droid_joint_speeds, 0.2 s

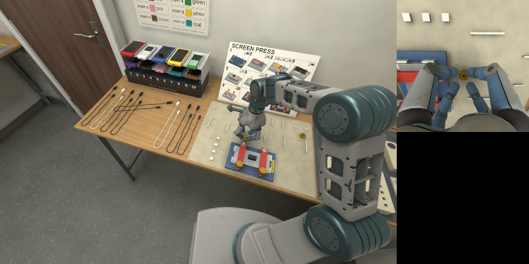R joints 66 -91 30 95 0 55 80, 508 20 49, 0 0 -100, 57 -83 0, 30, tips 0 -25 157, 24 0 157, 0 24 157, -23 0 157. Torso joints 530. Base. Camera 13 173 690, 59 8 -80, 13 -99 0

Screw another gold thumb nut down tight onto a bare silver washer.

[0.00, 0.00, 0.00, 0.00, 0.00, 0.00, 0.00, 0.86, 0.000, 0.008, -0.003, -0.012, 0.000, -0.003, 0.000, -0.012, -0.003, 0.012, 0.000, -0.003, 0.000, 0.000, 0.000, 0.00]
